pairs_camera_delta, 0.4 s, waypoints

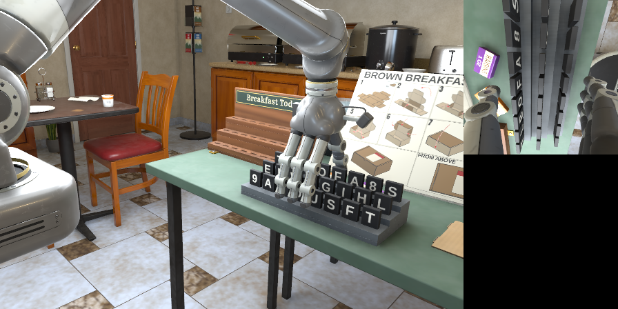R 183 48 785, 6 93 35, -71 29 -65, 152, tips 0 -92 176, 30 91 178, 0 91 178, -30 91 178. Base. Camera 340, 1 -96 -29

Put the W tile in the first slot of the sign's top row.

position x=+1 y=-58 z=-37 rotation rx=+3.7 ry=+1.0 rz=-3.2 thumb thumb_x=+0 thumb_y=-1 thumb_z=+0 index index_x=+0 index_y=+1 index_z=+0 middle middle_x=+0 middle_y=+0 middle_z=+0 ring ring_x=+0 ring_y=-1 ring_z=+0
